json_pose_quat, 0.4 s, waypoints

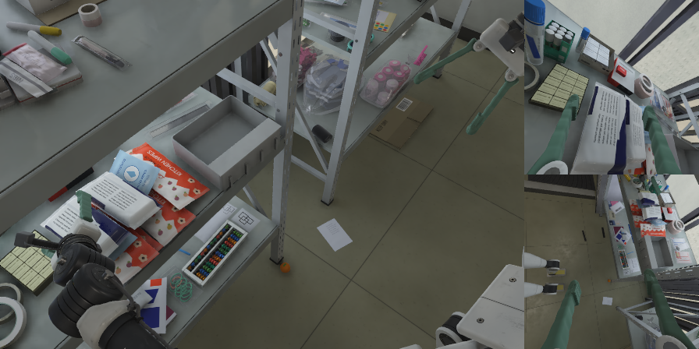R 417 -79 364, 28 48 -83, 92 10 37, 124. L 840 588 134, 84 -9 -54, 21 -86 46, 124. Camera 205 592 940, 45 -40 -80, -67 -74 0
{"right": {"position": [0.417, -0.079, 0.364], "rotation": [0.049, -0.605, -0.741, -0.287], "gripper": 0.124}, "left": {"position": [0.840, 0.588, 0.134], "rotation": [0.160, 0.852, 0.206, 0.455], "gripper": 0.124}}

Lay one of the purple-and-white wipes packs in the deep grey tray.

{"right": {"position": [0.416, -0.079, 0.364]}, "left": {"position": [0.852, 0.577, 0.083], "rotation": [0.182, 0.867, 0.204, 0.416], "gripper": 0.117}}
